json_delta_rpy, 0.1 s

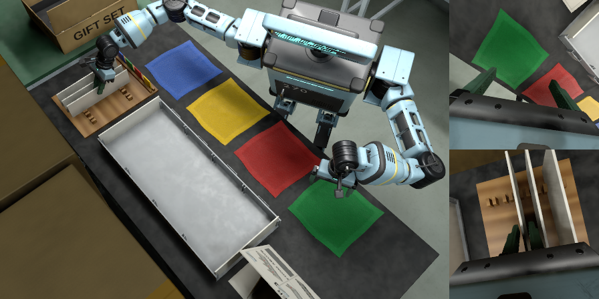R 310 -821 65, 41 -23 -88, -46 -89 1, 20. L 469 171 207, 0 0 -100, 0 -100 0, 110. Base. Camera 1140 69 1479, -46 -18 -87, -36 93 0

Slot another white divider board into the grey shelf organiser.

{"right": {"grip": 0.00}}
